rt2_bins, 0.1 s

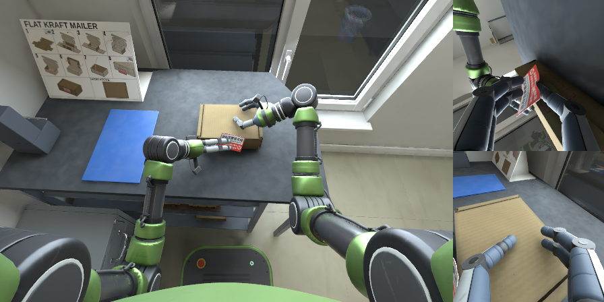R 618 -52 919, 50 70 -51, 86 -49 17, 40, tips 0 -29 146, 12 28 147, -12 28 146. L 487 6 902, 30 -90 -32, 35 42 -84, 16, tips 0 17 145, 12 -16 147, -12 -16 147. Base. Head 0 60. Camera 97 0 1541, 50 0 -87, 0 -100 0

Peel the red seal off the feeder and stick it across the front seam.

0 128 129 128 128 128 128 150 128 128 128 128 128 128 128 128 128 128 129 128 128 128 128 223 128 128 128 128 128 128 128 128 128 127 126 128 128 128
